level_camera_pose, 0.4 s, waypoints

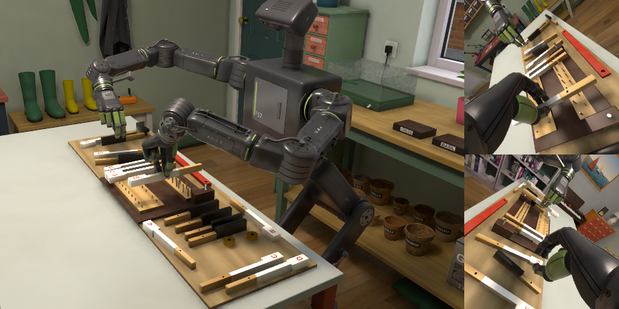R -343 556 1436, 11 98 -17, 45 -20 -87, 19, tips 15 30 124, 24 64 126, 6 63 125, -10 41 66, -22 39 59. L -163 565 1184, 0 100 1, 59 1 -81, 7, tips 15 -35 124, 24 -57 126, 6 -58 125, -10 -43 56, -22 -42 51. Base. Camera 675, 1 40 92, 100 -4 0
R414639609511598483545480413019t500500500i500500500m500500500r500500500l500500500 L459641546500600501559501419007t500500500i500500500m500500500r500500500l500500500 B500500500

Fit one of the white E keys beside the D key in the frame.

L443642569499600502557502418000t501486496i498507498m499507497r500501500
